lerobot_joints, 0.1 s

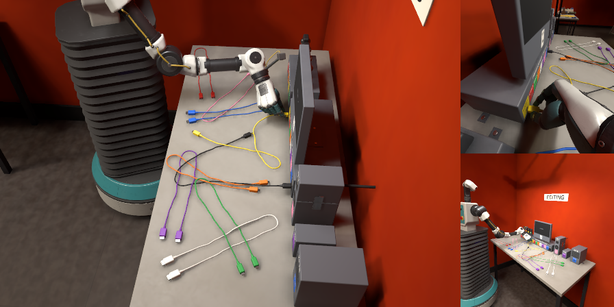R joints 25 20 64 -29 -73 125, 533 -535 39, 53 -22 -82, -40 -92 -1, 1, tips 14 36 124, 17 60 125, 7 45 62, -11 43 56, -22 42 51. Torso joints 366. Base. Camera 16 -1612 1089, 19 65 -73, 96 -28 0
{"j1.pos": 24.9, "j2.pos": 19.7, "j3.pos": 64.1, "j4.pos": -28.5, "j5.pos": -72.6, "j6.pos": 125.2, "grip.pos": 1, "thumb_x.pos": 13.6, "thumb_y.pos": 36.2, "thumb_z.pos": 123.9, "index_x.pos": 17.1, "index_y.pos": 59.6, "index_z.pos": 125.3, "middle_x.pos": 6.7, "middle_y.pos": 44.8, "middle_z.pos": 62.3, "ring_x.pos": -10.6, "ring_y.pos": 43.0, "ring_z.pos": 56.1, "little_x.pos": -22.0, "little_y.pos": 41.6, "little_z.pos": 51.0, "t1.pos": 366.3, "forward.pos": 0.0, "left.pos": 0.0, "turn_left.pos": 0.0}

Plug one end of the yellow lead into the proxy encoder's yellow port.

{"j1.pos": 25.1, "j2.pos": 19.6, "j3.pos": 63.8, "j4.pos": -28.6, "j5.pos": -72.4, "j6.pos": 125.3, "grip.pos": 0, "thumb_x.pos": 21.5, "thumb_y.pos": 58.2, "thumb_z.pos": 115.9, "index_x.pos": 20.1, "index_y.pos": 36.6, "index_z.pos": 115.3, "middle_x.pos": 6.7, "middle_y.pos": 44.9, "middle_z.pos": 62.3, "ring_x.pos": -10.8, "ring_y.pos": 43.3, "ring_z.pos": 56.0, "little_x.pos": -21.4, "little_y.pos": 41.1, "little_z.pos": 51.6, "t1.pos": 366.3, "forward.pos": 0.0, "left.pos": -0.1, "turn_left.pos": 0.0}
